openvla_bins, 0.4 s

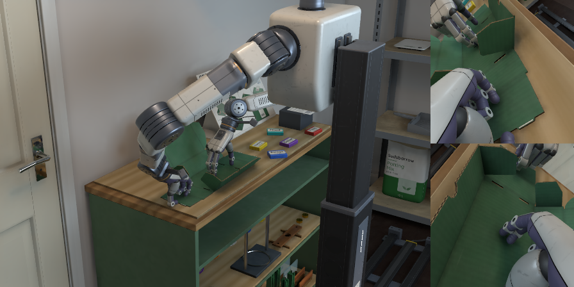R 26 87 2113, 6 91 41, -68 34 -65, 84, tips 15 -3 124, 24 98 125, 6 93 125, -10 40 66, -22 39 59. L -115 190 1917, 5 89 45, -54 40 -74, 27, tips 17 -18 107, 16 -75 108, 6 -44 75, -10 -41 66, -21 -39 60. Base. Camera 903, 0 -93 -38

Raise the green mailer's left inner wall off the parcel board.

128 128 128 128 128 128 244 128 128 128 128 128 128 128 132 127 128 128 128 128 128 128 129 126 128 129 129 128 68 127 127 129 128 128 128 128 128 128 128 128 128 128 128 128 128 128 128
